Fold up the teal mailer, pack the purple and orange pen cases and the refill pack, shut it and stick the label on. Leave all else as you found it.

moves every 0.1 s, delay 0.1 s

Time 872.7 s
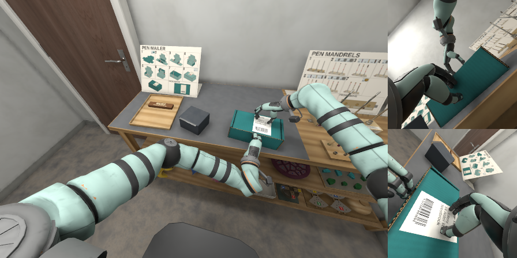C548 R578609358505600507428498569039t509513604i517566605m503565605e606576270 L563619334529557577480582446022t512478605i518444605m504444605e477588302

R493507482t506500500i501500500
R493507480t507499500
R493506481t507498500
R492506482t507498501i502498501
R492506482t502499501i502497501 L499498500
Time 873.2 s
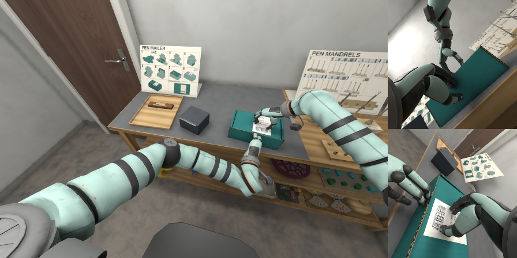C548 R575610349504600508428497569040t514514604i517568605m503565605e611578263 L563619334529557577480582446022t512478605i518444605m504444605e477588301

R493505482t499500500
R496504488i502496500
R498502495t502497500
R499498498i501496500
R499494499
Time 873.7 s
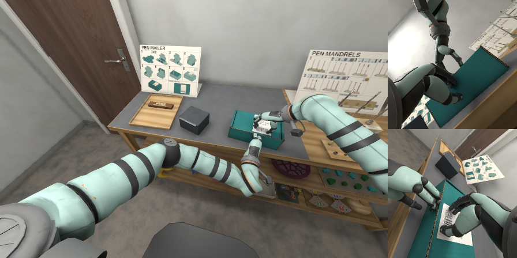C548 R573610343504600508428498569039t513514604i519566606m503565605e615579259 L563619334529557577480582446022t512478605i518444605m504444605e477588301

R500485501t500500501
R500479501i499501499
R499486500
Rt499501500i499502500
hold
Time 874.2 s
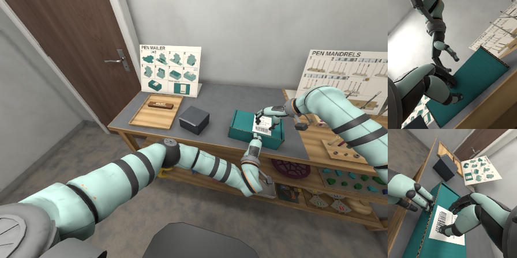C548 R573604344505600507428498569039t513513605i518564605m503565605e615575260 L563619334529557577480582446022t512478605i518444605m504444605e477588301

hold
R507485493t500495499i500506500m500505500 L495495492t500505500i500493501m500494501
R515473486500501500500t500489500i500511500m500511501 L491491484t500511500i500486500m500488500
R519475480501503502500t500484500i500515500m500515500e515492483 L486487481500500500500t500516500i500484500m500484500
R521482475501504503500t500482499i500517499m500517500 L482485482499501501500t500518500i500484500m500482500
R523488472500504504500t500486499i500513499m500514500 L477481487497503501500t500518500i500484500m500482500e478496513
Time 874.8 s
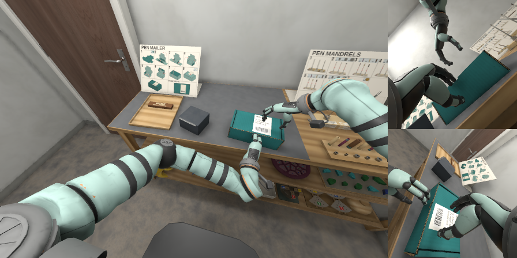C548 R579596339504600508429497571060t512503605i518576606m503576606e620572255 L560616328529558576480582446043t512488605i518432605m504433605e473590302

R524490472500504504500 L473478491495503502500t500517498i500487499m500483500e473491516
R524491472500505504500 L471477494495503502500i500491499e471490515
R523491472500505504500 L470477494495504502500i500494499e470489513
R521491473501504504500 L472479494495504503500e472489511
R520492475501504504500 L475481495495503502500e476489509
